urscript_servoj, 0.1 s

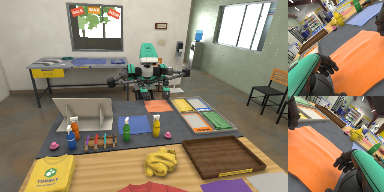R joints 81 55 -69 134 31 -74 70, 525 -84 44, 29 12 -95, 94 15 30, 53, tips 15 12 124, 21 80 125, 4 81 125, -13 81 122, -28 83 109. L joints 119 60 -106 134 39 -62 83, 528 106 47, 27 -11 -96, -95 14 -28, 53, tips 15 -12 124, 21 -80 125, 4 -80 125, -13 -81 122, -28 -83 109. Torso joints 134. Base. Camera 2096 -459 806, -89 19 -41, 20 98 4
servoj([1.4155, 0.9621, -1.2036, 2.3420, 0.5460, -1.2929, 1.2196]) # right
rq_move(114) # right
set_thumb([0.015, 0.012, 0.124]) # right
set_index([0.021, 0.080, 0.125]) # right
set_middle([0.004, 0.081, 0.125]) # right
set_ring([-0.013, 0.081, 0.122]) # right
set_little([-0.028, 0.083, 0.109]) # right
servoj([2.0707, 1.0497, -1.8423, 2.3425, 0.6765, -1.0787, 1.4487]) # left
rq_move(113) # left
set_thumb([0.015, -0.012, 0.124]) # left
set_index([0.021, -0.080, 0.125]) # left
set_middle([0.004, -0.080, 0.125]) # left
set_ring([-0.013, -0.081, 0.122]) # left
set_little([-0.028, -0.083, 0.109]) # left
set_torso([0.134])
set_base([0.000, 0.000, 0.0000])

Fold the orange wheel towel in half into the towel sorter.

servoj([1.4697, 0.9275, -1.2099, 2.2607, 0.6437, -1.2924, 1.1724]) # right
rq_move(115) # right
set_thumb([0.015, 0.013, 0.124]) # right
servoj([2.1039, 1.0048, -1.8464, 2.2581, 0.7891, -1.0547, 1.3888]) # left
rq_move(114) # left
set_thumb([0.015, -0.013, 0.124]) # left
set_middle([0.004, -0.081, 0.125]) # left
set_ring([-0.013, -0.080, 0.122]) # left
set_little([-0.028, -0.082, 0.109]) # left
set_torso([0.133])
set_base([0.000, 0.000, -0.0001])
